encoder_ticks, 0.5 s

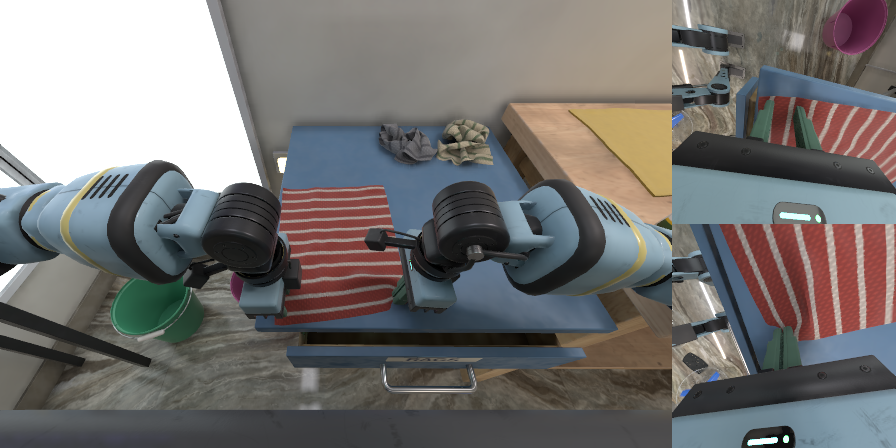R joints 96 41 -76 127 -105 89 -7, 388 -112 136, 0 17 -98, 100 0 0, 2. L joints 110 33 -90 125 79 -89 3, 378 93 140, 0 -3 -100, 100 0 0, 29. Torso joints 356. Base. Head 0 52. Camera 206 0 571, 62 0 -79, 0 -100 0
3139,2510,1183,3493,853,3061,1969,2,3294,2421,1024,3475,2946,1036,2080,29,356,0,0,2048,2048,2639

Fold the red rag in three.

3136,2511,1181,3490,849,3058,1967,5,3298,2419,1022,3479,2949,1025,2087,38,356,0,0,2048,2048,2638
